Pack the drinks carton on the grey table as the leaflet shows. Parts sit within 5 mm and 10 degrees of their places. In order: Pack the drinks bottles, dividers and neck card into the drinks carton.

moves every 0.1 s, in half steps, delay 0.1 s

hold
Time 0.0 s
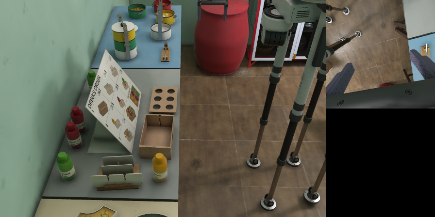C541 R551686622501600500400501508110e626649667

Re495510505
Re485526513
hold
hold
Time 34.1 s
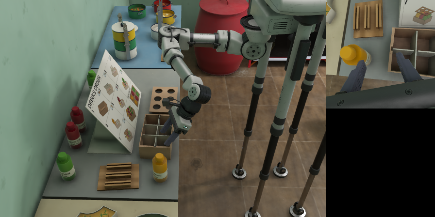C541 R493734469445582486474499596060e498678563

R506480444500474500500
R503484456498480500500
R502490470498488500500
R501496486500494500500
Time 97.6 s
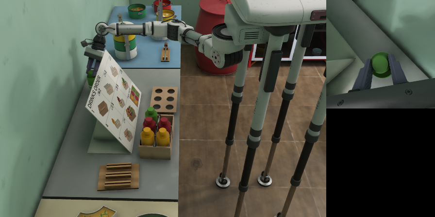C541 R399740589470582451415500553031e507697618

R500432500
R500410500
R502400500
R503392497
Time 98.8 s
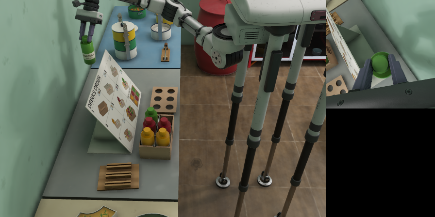C541 R406682573478582447407500538031e503668613

R529418431500478502500
R539434435498478502500
R548454439498478500500
R560482441500478500500e516494510
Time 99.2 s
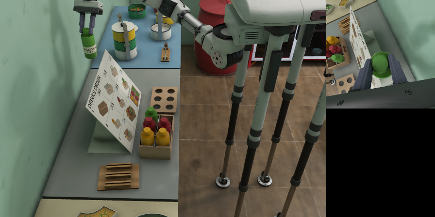C541 R413667559487582444402500522031e500660608

R571508444500478500500e528508524
R582530450500478500500e532520533
R590542452500476500500
R592548452500478500500
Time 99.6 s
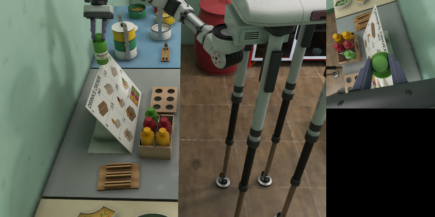C541 R429670547496582443400499506031e505661613

R592548452498478500500
R592548452498478500500
R592550452500478498500
R592550452500478498500
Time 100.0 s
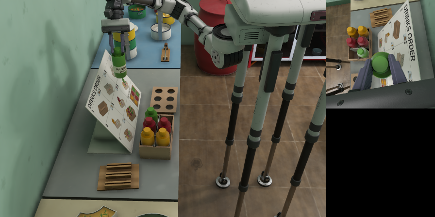C541 R449680537505582443401499489031e511669619

R590550452500478500500
R590550452500478500500e512530511
R592550452500478500500e510526508
R592550452500476500500e505526505
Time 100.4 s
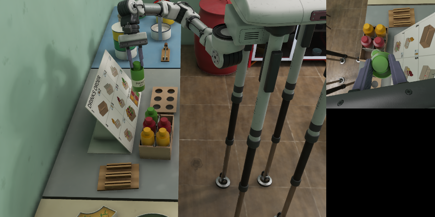C541 R469691526515582445404500473031e514676623

R590548452498478500500e502526502
R583544456498480500500
R573538463500482498500
R555528471500486498500
